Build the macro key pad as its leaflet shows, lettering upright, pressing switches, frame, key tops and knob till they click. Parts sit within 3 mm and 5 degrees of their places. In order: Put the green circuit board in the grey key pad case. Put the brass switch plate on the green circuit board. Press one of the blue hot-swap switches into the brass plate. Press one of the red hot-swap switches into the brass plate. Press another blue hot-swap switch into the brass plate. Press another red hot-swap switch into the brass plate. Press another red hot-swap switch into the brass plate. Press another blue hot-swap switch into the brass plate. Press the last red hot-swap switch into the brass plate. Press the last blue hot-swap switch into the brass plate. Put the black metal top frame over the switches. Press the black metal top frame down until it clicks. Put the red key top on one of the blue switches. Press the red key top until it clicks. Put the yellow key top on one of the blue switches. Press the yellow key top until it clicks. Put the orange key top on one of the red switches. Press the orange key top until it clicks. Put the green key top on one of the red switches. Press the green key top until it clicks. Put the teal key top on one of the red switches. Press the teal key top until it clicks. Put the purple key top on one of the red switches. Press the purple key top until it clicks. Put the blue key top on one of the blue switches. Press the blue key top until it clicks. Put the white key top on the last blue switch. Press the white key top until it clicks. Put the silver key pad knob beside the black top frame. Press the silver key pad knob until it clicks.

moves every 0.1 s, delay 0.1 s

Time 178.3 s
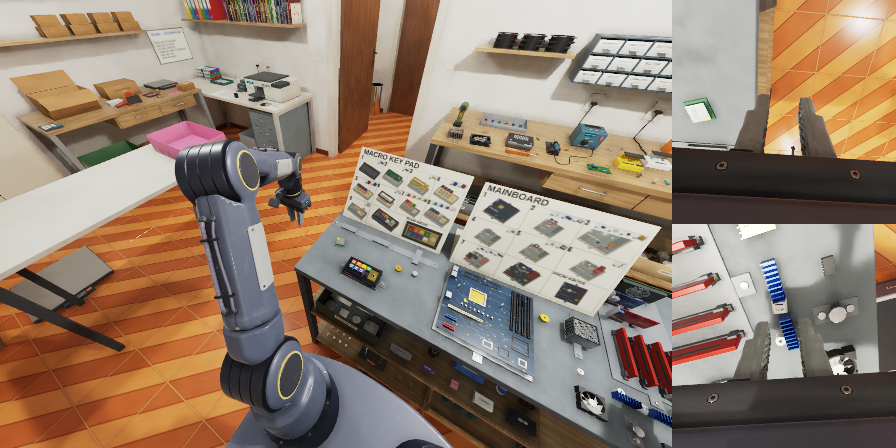C546 R684660260500600500433500425024e621565229 L466644387500600500414500551025e457549317

hold
hold
hold
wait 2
R498499500
R498499501
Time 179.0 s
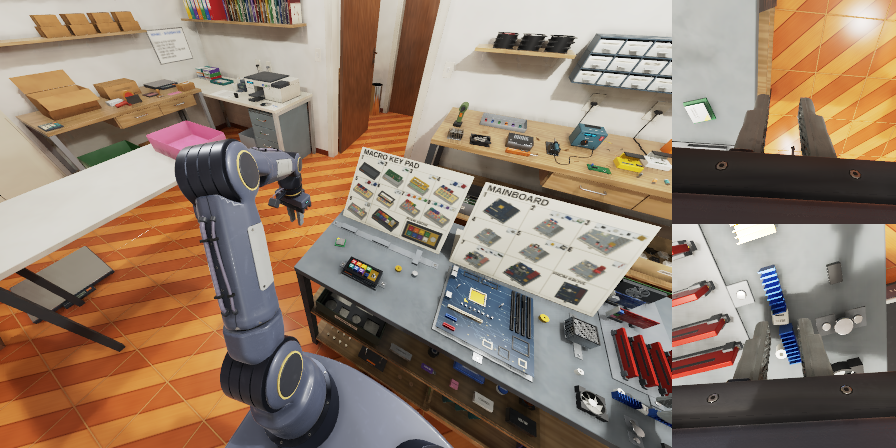C546 R684664259500600500433500425024e623567230 L466644387500600500414500551025e457549317

hold
R499500500
hold
hold
R501507500500501500500
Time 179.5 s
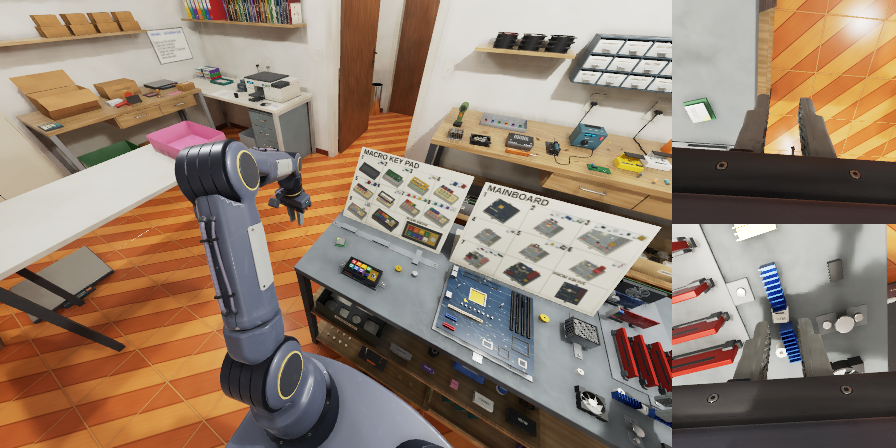C546 R684665260500600500434500425024e622567230 L466644387500600500414500551025e457549317

R503515501500502500500
R502520500
R500519499
R499516499
R499511499
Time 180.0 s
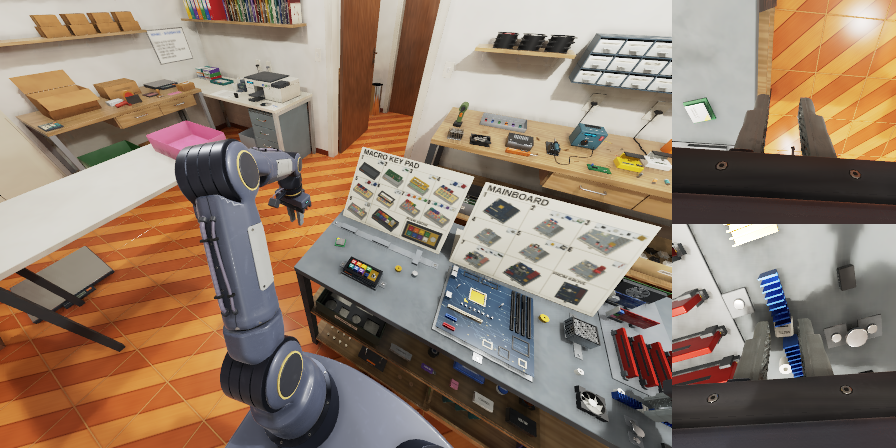C546 R685672260500600500432500426024e625571232 L466644387500600500414500551025e457549317

hold
R500501499
R499500500500500500476
hold
hold
hold
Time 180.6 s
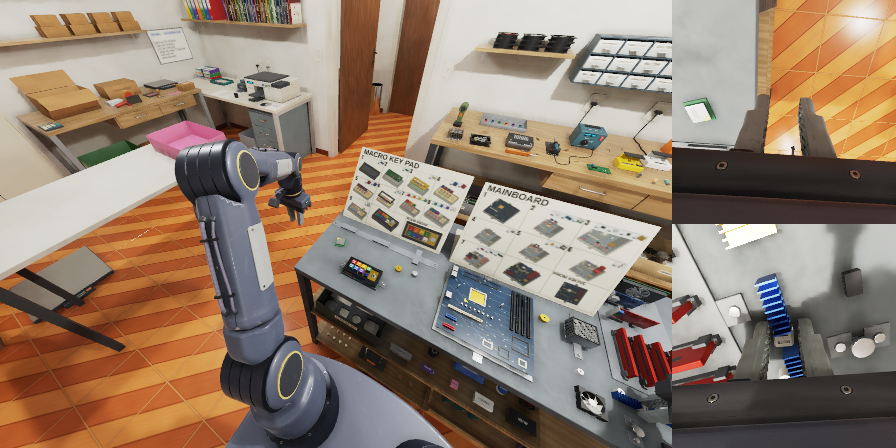C546 R685675260500600500432500426024e626572232 L466644387500600500414500551025e457549317

hold
R500500499
hold
hold
R500486499
R499471499
